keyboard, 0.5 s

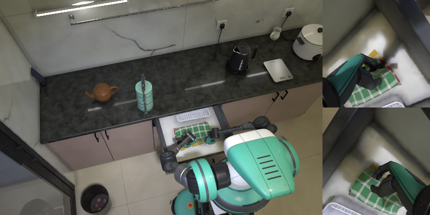R 352 1783 839, -19 64 75, 16 77 -62, 22, tips 15 28 124, 24 65 125, 7 66 125, -10 40 66, -21 39 60. L 149 1786 810, -19 63 75, -15 -78 61, 23, tips 15 -28 124, 24 -66 125, 6 -65 125, -10 -41 66, -21 -39 59. Base. Camera 2518, -1 85 52, 100 1 0

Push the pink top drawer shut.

R> d13 r8 s30 k2 l1 L> d5 r5 s41 k2 l1
